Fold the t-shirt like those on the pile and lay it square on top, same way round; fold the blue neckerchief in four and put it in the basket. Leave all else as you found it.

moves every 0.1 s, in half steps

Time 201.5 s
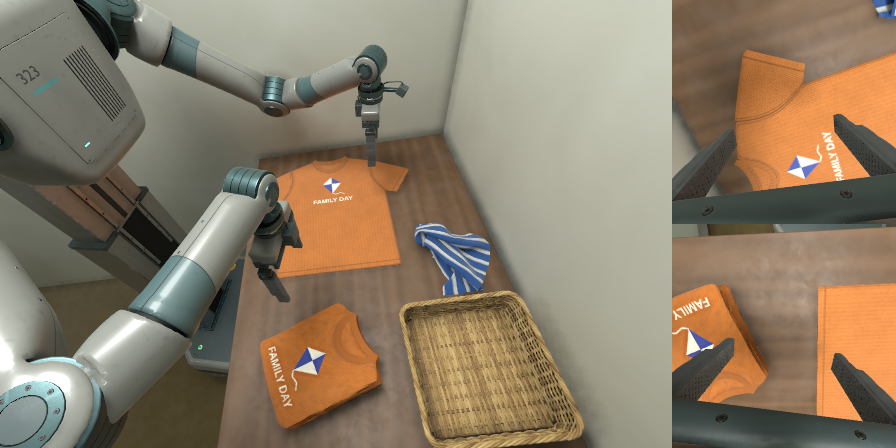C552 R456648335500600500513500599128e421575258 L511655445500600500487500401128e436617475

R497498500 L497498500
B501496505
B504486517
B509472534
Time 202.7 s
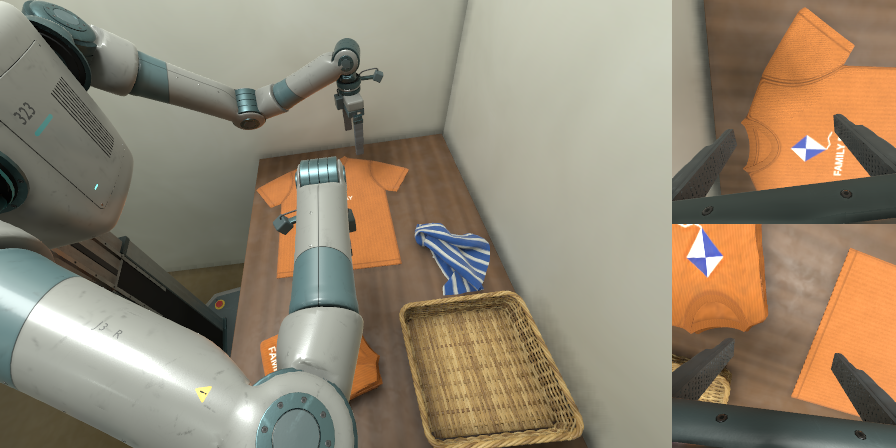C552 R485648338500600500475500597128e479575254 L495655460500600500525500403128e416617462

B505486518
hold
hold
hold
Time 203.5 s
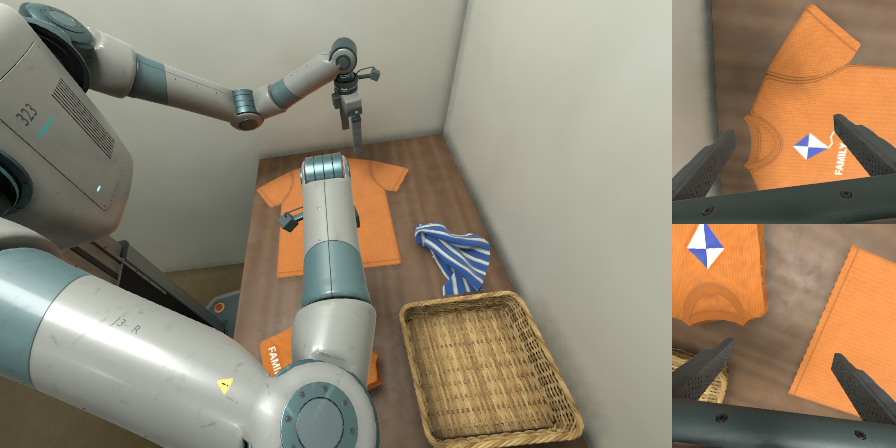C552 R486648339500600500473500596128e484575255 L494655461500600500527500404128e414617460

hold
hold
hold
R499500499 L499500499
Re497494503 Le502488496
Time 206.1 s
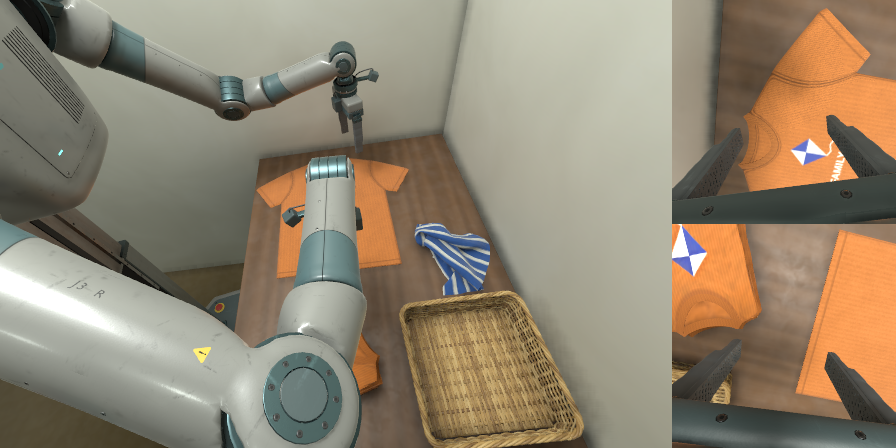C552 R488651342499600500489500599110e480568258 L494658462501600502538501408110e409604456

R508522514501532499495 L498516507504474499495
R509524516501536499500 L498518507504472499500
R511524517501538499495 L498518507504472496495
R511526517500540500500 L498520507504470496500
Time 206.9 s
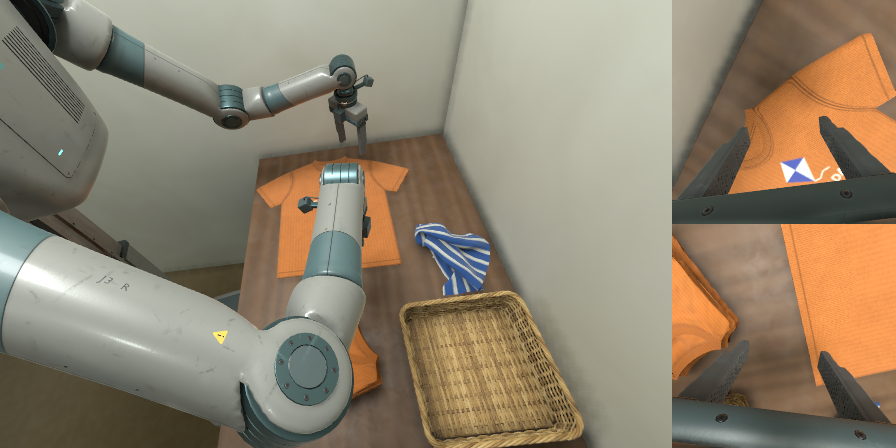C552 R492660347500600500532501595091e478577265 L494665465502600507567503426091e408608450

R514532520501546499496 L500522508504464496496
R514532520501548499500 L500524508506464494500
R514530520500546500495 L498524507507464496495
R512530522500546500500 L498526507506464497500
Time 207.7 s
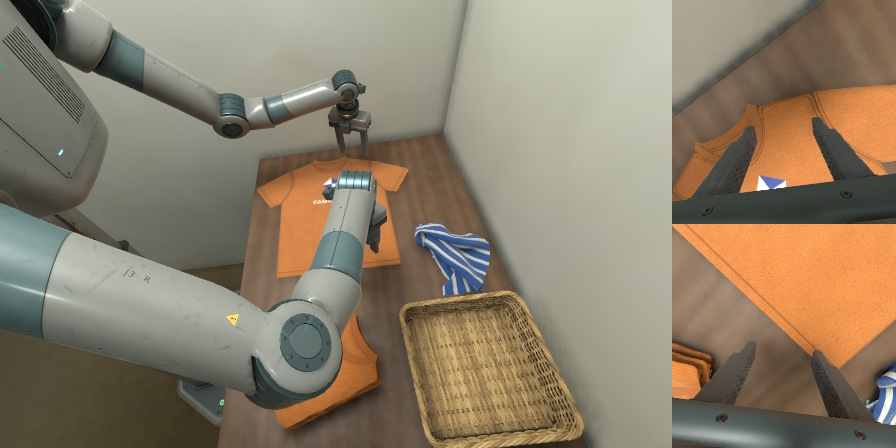C552 R497672355500600500580500560073e475586275 L495674468502599514593503463073e409611443

R511528517499542499495 L500522508506466497495
R511526517500540500500 L500520506506468497500
R511524517501538499496 L500518506506470497496
R511524514501536499500 L500516506504472496500
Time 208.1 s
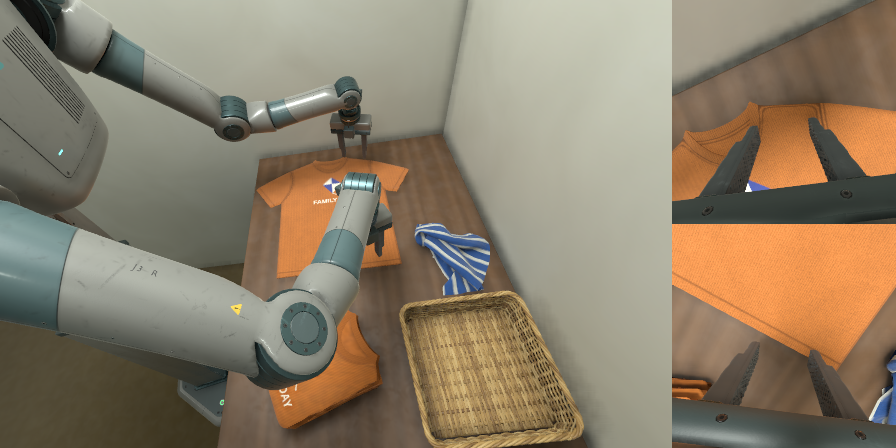C552 R500677358500600500592501539064e473590280 L495679469500598517598503482064e411611440

R509522516501534499495 L497516506504474496495
R508520514500532500500 L498516504504476496500
R508518512500530500496 L498514504503480497496
R507516510500526500500 L498512504503482497500
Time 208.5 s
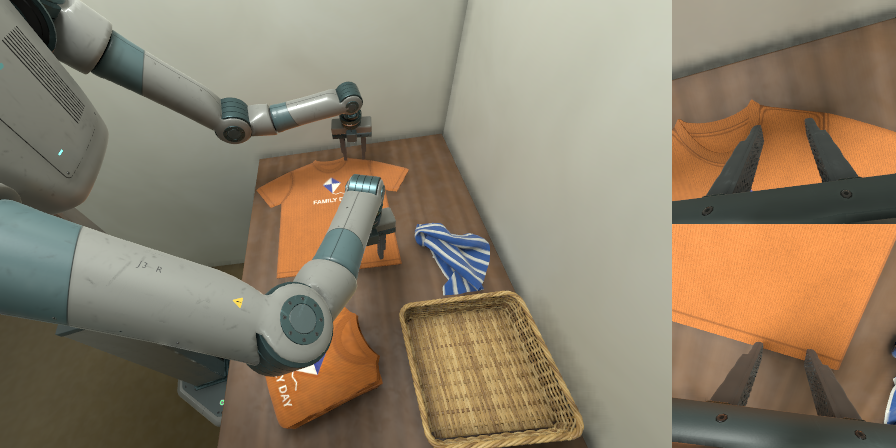C552 R501681361499600500598501520055e471593284 L495682470500598519600501497055e412611438

R505512509500522497495 L498508504503484497495
R504510507500516497500 L497508503501486499500
R501508504501512499500 L499506501501490499500
R500504503500508500500
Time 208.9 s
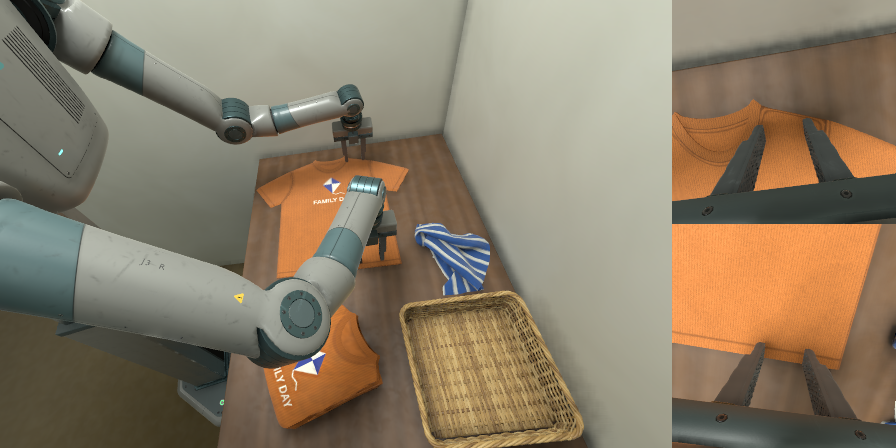C552 R503683362500600500600500509050e470594286 L495684471499598520600500506050e413611437

hold
L499498499500498500500
hold
hold
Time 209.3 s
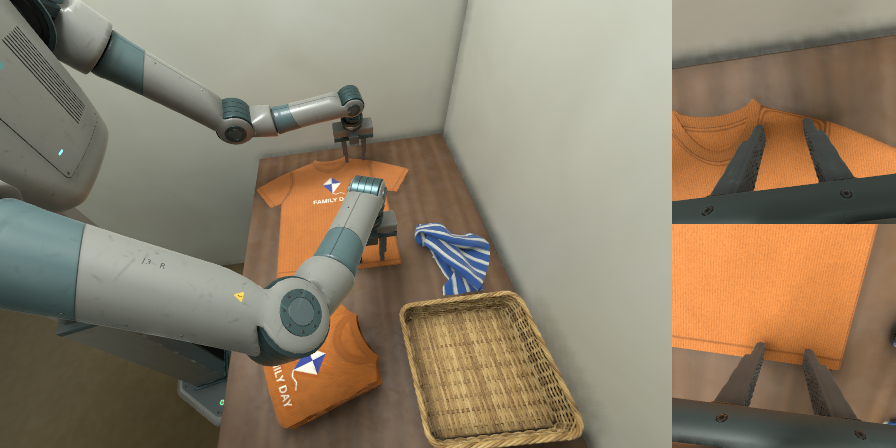C552 R503684362500600500600500507050e470594287 L495684471499598520600500507050e413611437

hold
L497496500
R499496499
R497496497
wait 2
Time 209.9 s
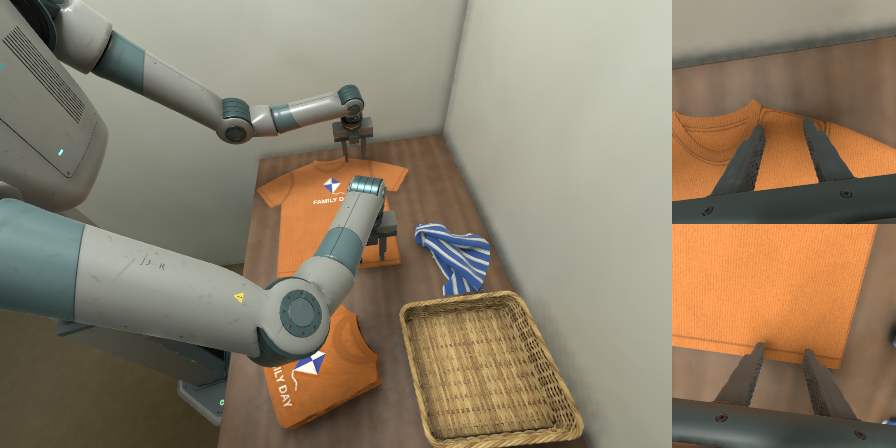C552 R503684362500600500600500507050e470594286 L495684471499598520600500507050e413611437

hold
R499502499 L499502499
R499506499 L497506497
R497512500 L497510497
R497516500 L499512496
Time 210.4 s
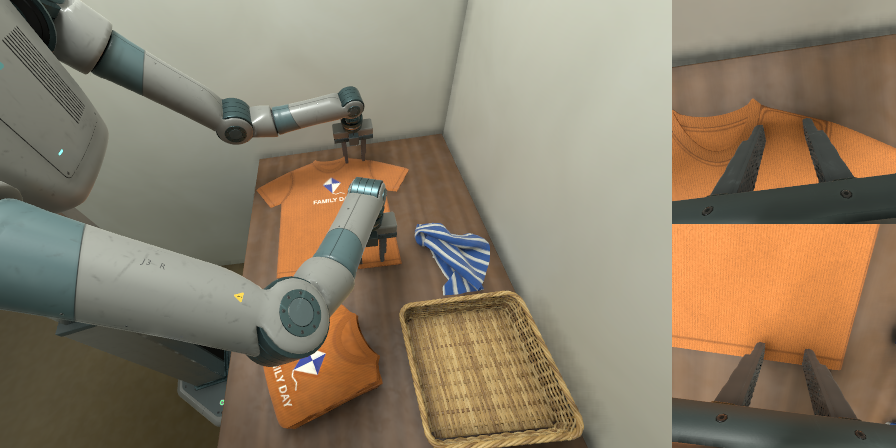C552 R502685362500600500600500507050e470595286 L495685471499598520600500507050e413611436

R497518500 L500512497
R499518499 L500512497
R499514499 L499512499
R499510499 L499508499
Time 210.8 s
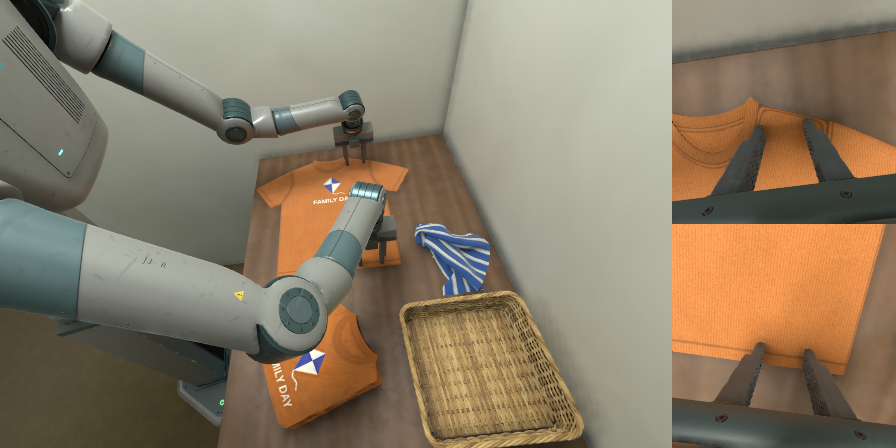C552 R502688362500600500600500507050e469596288 L495688470499598520600500507050e414611436

L499504499
R499504499
hold
hold
R499504499500500500493 L497502500500500500493
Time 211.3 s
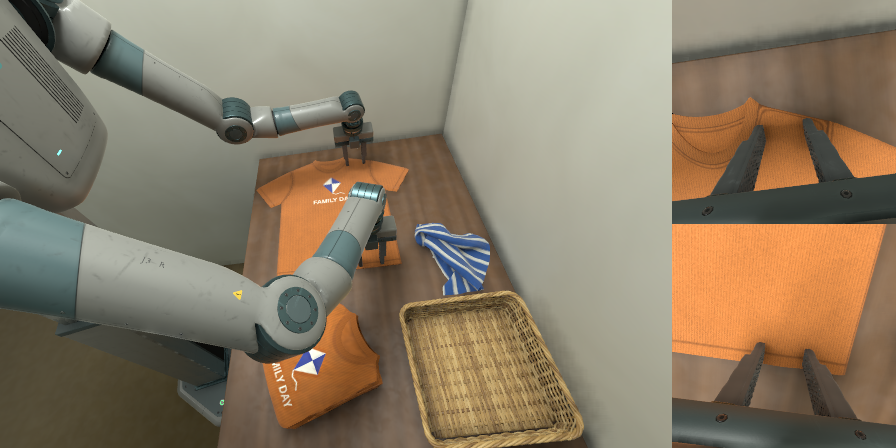C552 R502688362500600500600500507050e469596288 L495688470499598521600500507050e414610436

hold
hold
hold
R497504500500500500495 L497502500500500500495
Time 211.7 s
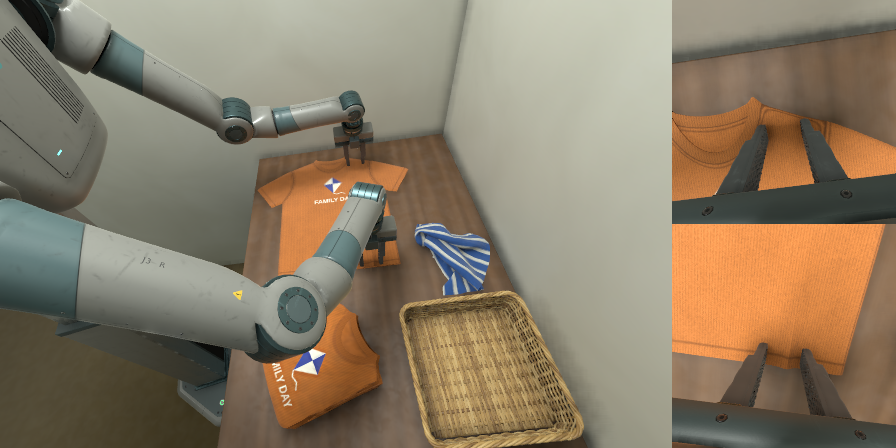C552 R503688362500600500600500507039e469596288 L495688470499598520600500507039e414610436

hold
hold
hold
R497504500500500500494 L497502500500500500495
hold
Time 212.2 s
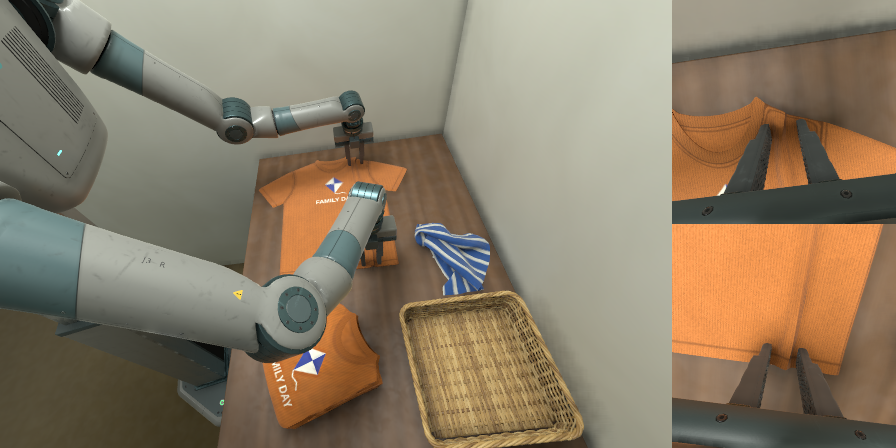C552 R503688362500600500600500507033e469596288 L495688470499598520600500507034e414610436

hold
hold
R499504499500500500495 L497502500500500500494
hold
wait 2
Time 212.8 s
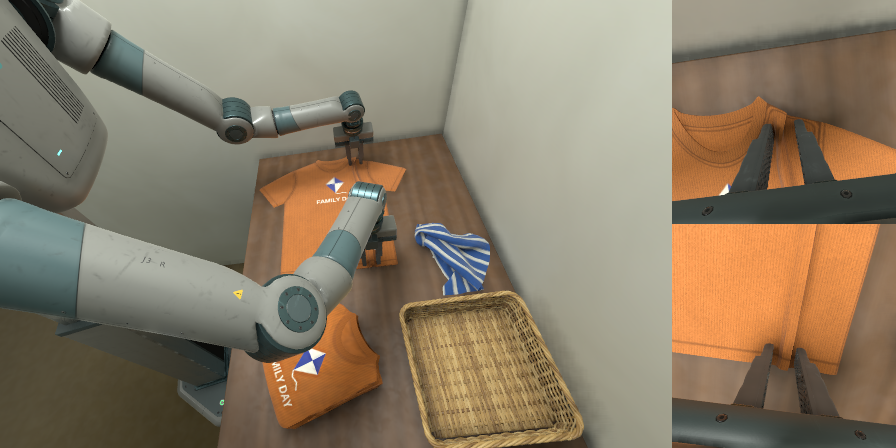C552 R503688362500600500600500507028e469596288 L495688470499598520600500507028e414610436

R497504497500500500495 L497502500500500500495
hold
hold
hold
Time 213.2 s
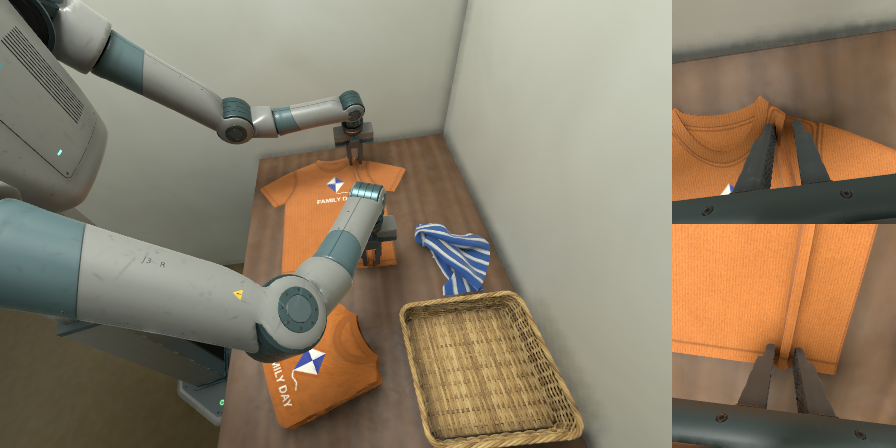C552 R503688362500600500600500507024e469596288 L495688470499598520600500507024e414610436

R499504499500500500494 L497502500501500499495
hold
hold
hold
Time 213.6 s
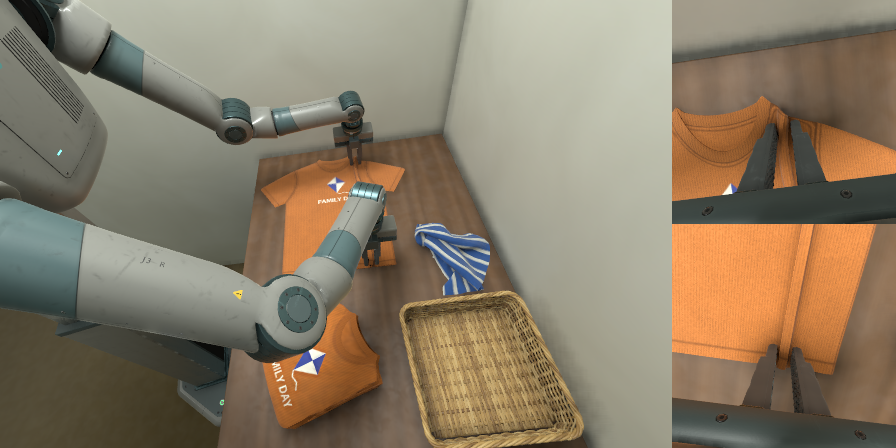C552 R503688362500600500600500507019e469596288 L495688470499598521600499507019e414611436

R496504498500500500495 L497502500501500501494
hold
hold
hold
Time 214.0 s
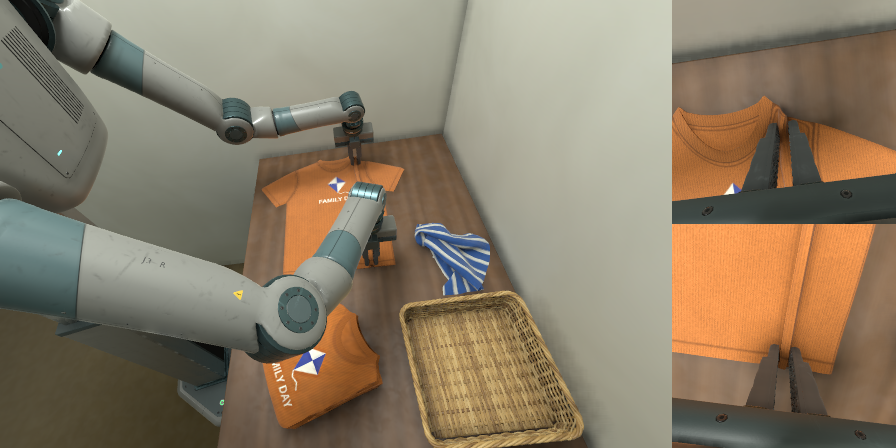C552 R503688362500600500600500507014e469596288 L495688470499598521600500507013e414610436

R497504497500500500495 L497502500500500500496
hold
R499504499500500500496 L497502500500500500497
hold
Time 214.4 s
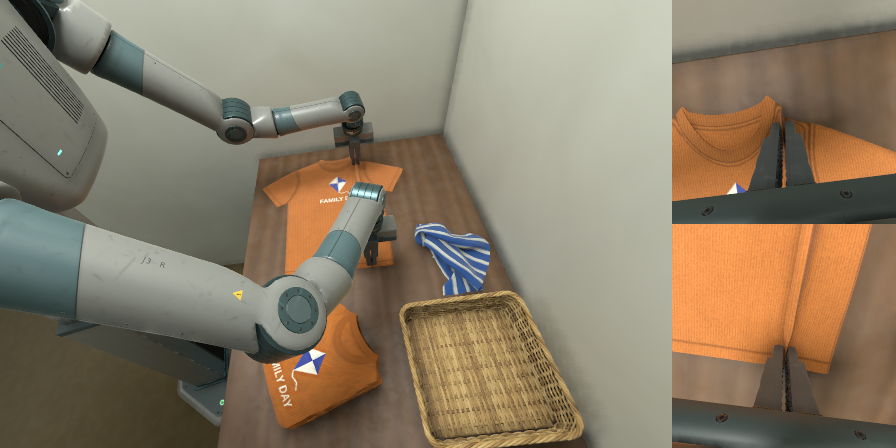C552 R503688362500600500600500507005e469596288 L495688470499598521600500507005e414610436

hold
hold
hold
hold
hold
R496504498
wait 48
R494498497 L494496500
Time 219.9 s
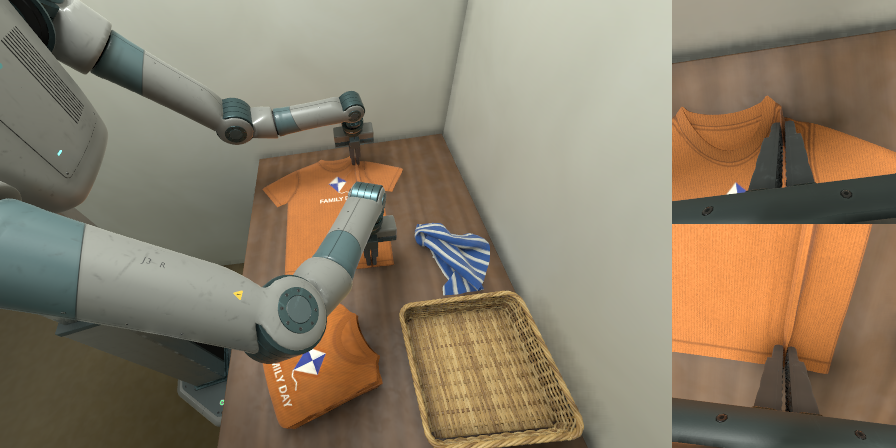C552 R503688362501600500600499507005e469596288 L495688470499598521600500507005e414610436

R492490497 L492490500
R489482497 L486482500
R486472497 L484474498
R485468495 L482470498
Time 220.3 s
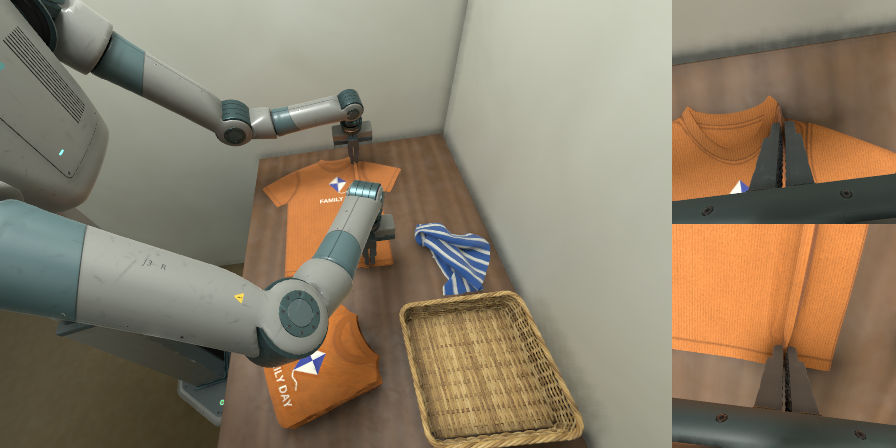C552 R501686362500600500600500507004e469595286 L494686470499598521600500507005e412612436

R480464497 L479468498499500499500
R475464497501500499500 L476466498e477508511
R472460496500500497500 L470462498500500497500
R468458495 L466458496
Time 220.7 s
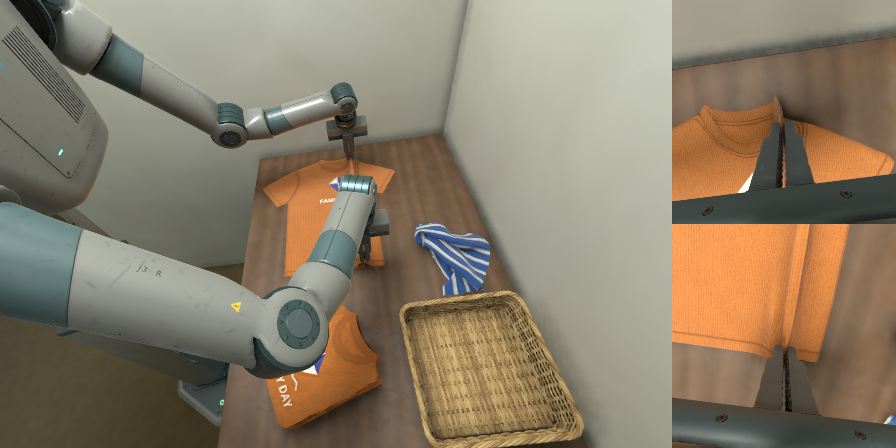C552 R498680361501600500600499507004e469594282 L490680470500598521600499507005e407614437

R462456495499500496500e496500482 L462456498502500496500
R458454496500500494500 L458454496500500494500
R453452495500500494500 L455452496500500494500
R452450493500500494500 L452450496500500494500
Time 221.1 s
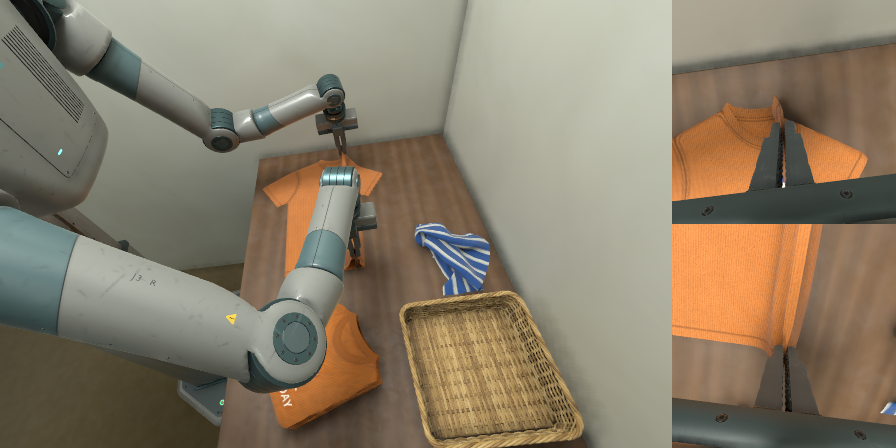C552 R491672361505600500600495507004e469594278 L484672469503598521600496507005e399618438

R451450494500500494500 L451450497500500494500
R451450494500500494500 L451450497500500494500
R449450496500500492500 L449450496500500492500
R446450496500500492500 L446450496500500492500
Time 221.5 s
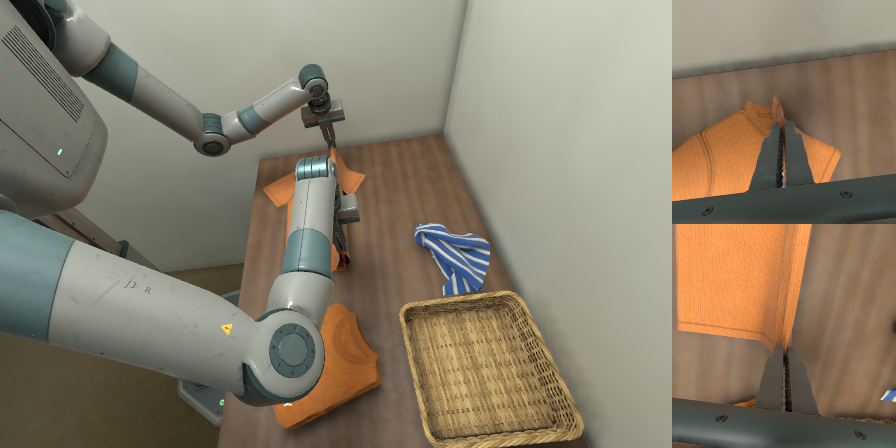C552 R483664360509600501599491507004e469594275 L476664469507597521599491506005e390621438

R446452496500500492500 L446450496502500493500
R448452494500500494500 L449450496502500493500
R451454494500500494500 L449452496500498494500e462508509
R453454495499500493500e510490504 L452454496500498494500
